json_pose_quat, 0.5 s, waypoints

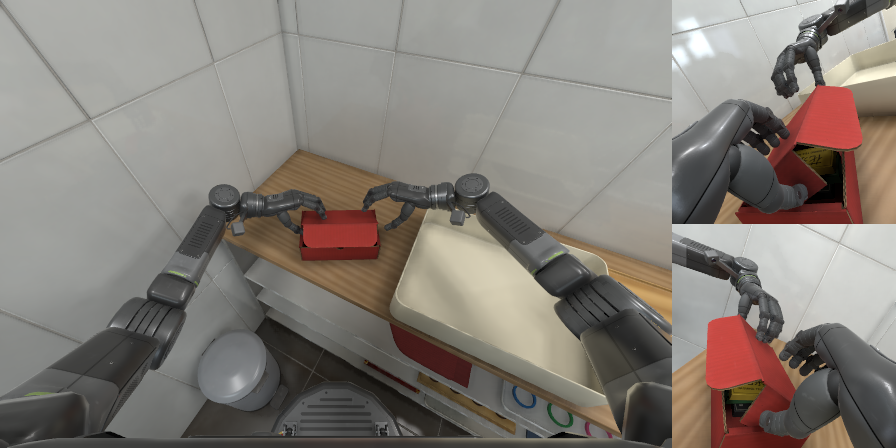R 523 -108 936, -4 58 -82, 41 75 51, 62, tips 15 8 124, 21 86 126, 4 84 125, -13 81 122, -28 84 110. L 527 64 906, -3 -61 -79, -34 75 -57, 55, tips 15 -11 125, 21 -82 126, 4 -79 125, -12 -75 122, -28 -77 109. Base. Head 0 50. Camera 72 -1 1450, 64 0 -77, 0 -100 0
{"right": {"position": [0.523, -0.108, 0.936], "rotation": [0.083, -0.193, -0.933, -0.292], "gripper": 0.062, "thumb": [0.015, 0.008, 0.124], "index": [0.021, 0.086, 0.126], "middle": [0.004, 0.084, 0.125], "ring": [-0.013, 0.081, 0.122], "little": [-0.028, 0.084, 0.110]}, "left": {"position": [0.527, 0.064, 0.906], "rotation": [0.068, 0.158, -0.933, 0.316], "gripper": 0.055, "thumb": [0.015, -0.011, 0.125], "index": [0.021, -0.082, 0.126], "middle": [0.004, -0.079, 0.125], "ring": [-0.012, -0.075, 0.122], "little": [-0.028, -0.077, 0.109]}, "base": [0.000, 0.000, 0.000], "head": [0.001, 0.872]}

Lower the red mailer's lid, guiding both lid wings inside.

{"right": {"position": [0.504, -0.095, 0.951], "rotation": [0.100, -0.407, -0.887, -0.192], "gripper": 0.070, "thumb": [0.015, 0.005, 0.124], "index": [0.021, 0.089, 0.126], "middle": [0.004, 0.089, 0.125], "ring": [-0.013, 0.090, 0.121], "little": [-0.028, 0.092, 0.109]}, "left": {"position": [0.527, 0.064, 0.905], "gripper": 0.052, "thumb": [0.015, -0.013, 0.124], "index": [0.021, -0.079, 0.126], "ring": [-0.012, -0.076, 0.122]}}
